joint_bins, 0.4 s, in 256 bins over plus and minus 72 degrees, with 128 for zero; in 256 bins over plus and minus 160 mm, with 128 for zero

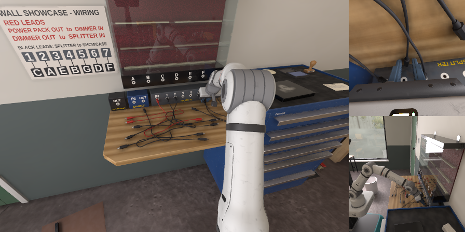R joints 13 33 81 16 32 -25, 778 -127 17, 58 2 -81, -2 100 0, 23. Torso joints 283. Base. Camera 10 140 480, 80 -9 -59, -11 -99 0

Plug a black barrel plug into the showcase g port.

128 128 128 128 128 128 1 128 128 128 128
